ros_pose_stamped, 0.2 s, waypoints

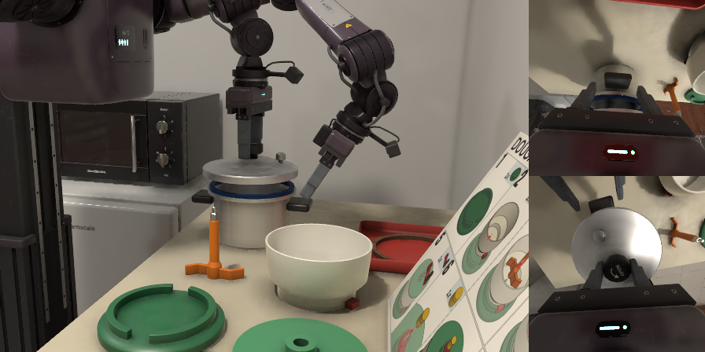R 329 89 179, 0 0 -100, -16 -99 0, 47. L 447 98 113, -51 1 -86, -3 -100 1, 75. Base. Camera 549 -848 357, -19 95 -23, 98 20 2
right_pose: {position: {x: 0.3292, y: 0.0886, z: 0.1785}, orientation: {x: 0.997, y: -0.078, z: 0.001, w: 0.002}}
right_gripper: {position: 0.0469}
left_pose: {position: {x: 0.4468, y: 0.0976, z: 0.1131}, orientation: {x: -0.964, y: 0.015, z: 0.265, w: 0.001}}
left_gripper: {position: 0.0745}
base: {forward: 0.0000, left: 0.0000, turn_left: 0.000}

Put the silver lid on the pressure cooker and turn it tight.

right_pose: {position: {x: 0.3306, y: 0.0997, z: 0.1783}, orientation: {x: 0.997, y: -0.078, z: 0.001, w: 0.000}}
right_gripper: {position: 0.0371}
left_pose: {position: {x: 0.4468, y: 0.0975, z: 0.1132}, orientation: {x: -0.964, y: 0.015, z: 0.265, w: 0.002}}
